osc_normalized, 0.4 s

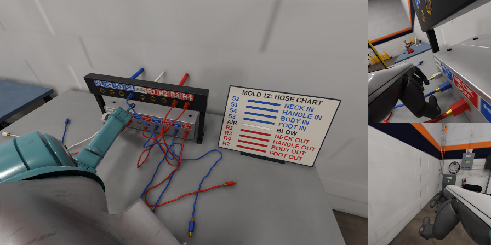R 395 -476 1065, 68 22 -70, 52 -81 25, 17, tips 17 24 106, 17 69 108, 6 43 74. L 312 734 887, 29 32 -90, 46 -87 -16, 19, tips 16 -22 107, 17 -69 108, 6 -43 69. Base. Head 42 42. Camera 106 56 1449, 55 50 -67, 67 -74 0

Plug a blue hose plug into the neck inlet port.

[0.000, 0.000, 0.000, 0.000, 0.000, 0.000, 0.65, 0.000, 0.000, 0.000, 0.000, 0.000, 0.000, 0.000, 0.000, 0.000, -0.282, -0.138, 0.192, 0.000, 0.000, 0.000, 0.63, 0.003, -0.014, -0.001, 0.000, 0.000, 0.000, 0.000, -0.003, 0.016, 0.000, 0.000, 0.000, 0.000, 0.000]
